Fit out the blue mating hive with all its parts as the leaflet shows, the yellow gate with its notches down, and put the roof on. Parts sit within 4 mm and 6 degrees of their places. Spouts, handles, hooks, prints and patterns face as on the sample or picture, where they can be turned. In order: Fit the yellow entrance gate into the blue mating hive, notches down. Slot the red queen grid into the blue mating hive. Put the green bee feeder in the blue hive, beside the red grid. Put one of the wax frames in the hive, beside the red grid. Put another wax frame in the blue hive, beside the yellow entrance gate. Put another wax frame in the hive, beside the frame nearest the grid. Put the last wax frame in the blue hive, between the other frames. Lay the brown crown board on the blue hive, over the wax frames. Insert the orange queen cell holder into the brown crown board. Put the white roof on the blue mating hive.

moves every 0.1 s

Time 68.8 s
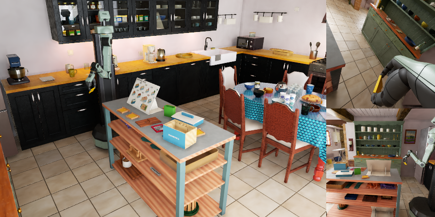C522 R294716923503599510452510413036t520518649i520592650m508554576r486551568e320703999

B500500433
B500500433
B499500434
B499500436
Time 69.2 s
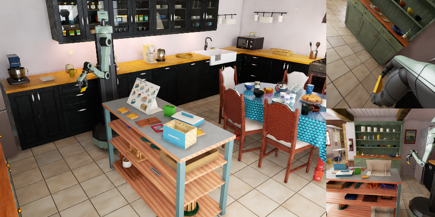C522 R268716931505599509435510425036t520518649i520592650m508554576r486551568e313703999

B499500438
B499500439
Rt500518497i502483498 B499500440
B500500442
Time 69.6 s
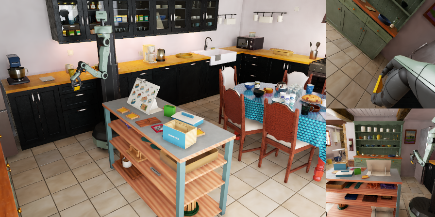C522 R245716943506599508422510439036t520518649i520592650m508554576r486551568e306703999

B500500444
B500500446
B499500448
B499500450
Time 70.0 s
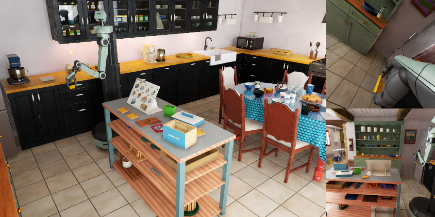C522 R228716956507599507413510453036t520519649i520593650m508554576r486551568e300703999

B500500452
B500500454
B499500457
B499500459
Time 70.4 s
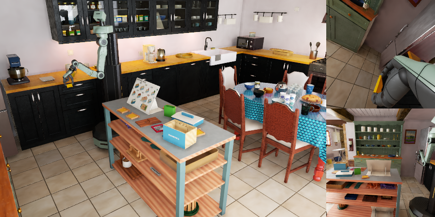C522 R215716970508599506407510466036t520519649i520593650m508554576r486551568e296703999

B500500462
B500500465
B500500467
B500500469
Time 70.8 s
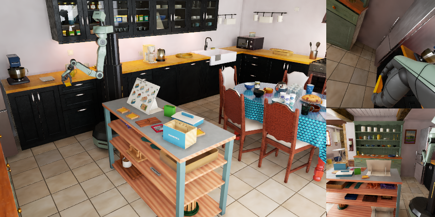C522 R206716982509599505403510476036t520519649i520593650m508554576r486551568e292703999

B500500472
B499500475
R501499499 B499500478
B500500481
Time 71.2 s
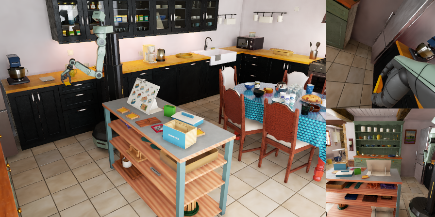C522 R201716991509599504402510484036t520519649i520593650m508554576r486551568e290703999

B500500484
B500500487
B500500489
R500500500 B500500492
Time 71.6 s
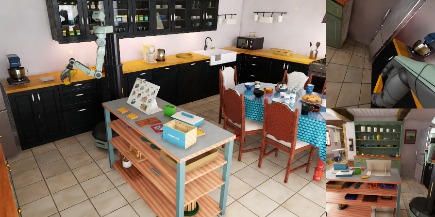C522 R199716996509599504401510489036t520519649i520593650m508554576r486551568e289703999

B500500496
hold
B505500498
B513500495
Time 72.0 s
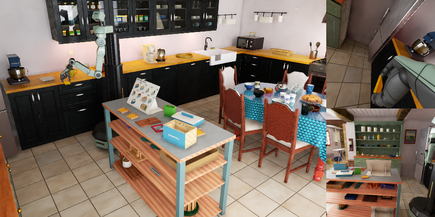C522 R198716996509599503401510490036t520519649i520593650m508554576r486551568e289703999

B521499491
Rt502517497 B529499488
B536499487
B543499484
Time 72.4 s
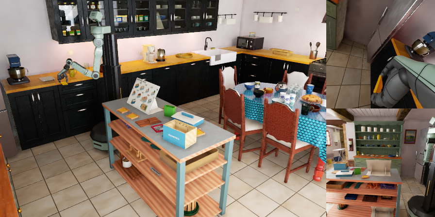C522 R190716990509600503401510493036t520519648i520593650m508554576r486551568e282703999

B549499481
B553499479
B556499476
B559498475
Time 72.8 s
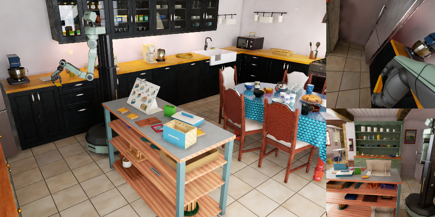C522 R174716978510599503400510500036t521519648i520593650m508554576r486551568e268703999

R500500501 B561498474
B561498475
B560499476
B558499477
